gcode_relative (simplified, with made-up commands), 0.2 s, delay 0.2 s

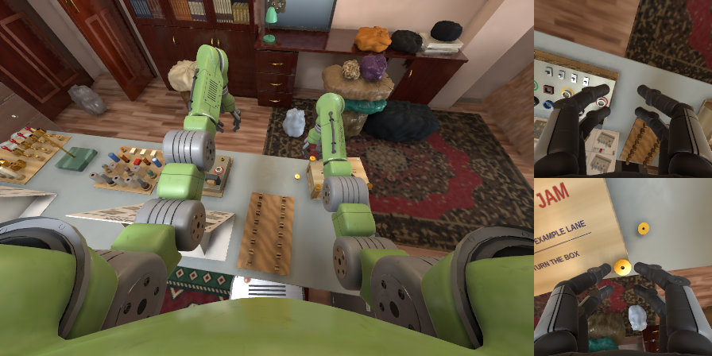R 624 -202 118, 0 0 -100, 24 97 0, 31, tips 18 -24 147, 18 24 147, -18 23 146, -18 -23 146. L 682 176 223, 0 0 -100, 13 -99 0, 38, tips 19 27 147, 18 -27 147, -18 -27 146, -18 27 146. Base. Camera 105 1 753, 52 1 -85, 2 -100 0

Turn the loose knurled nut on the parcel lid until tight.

T1 G91 G1 X-3.6 Y7.0 Z-0.3 A0.0 B0.0 C24.9 S31.6
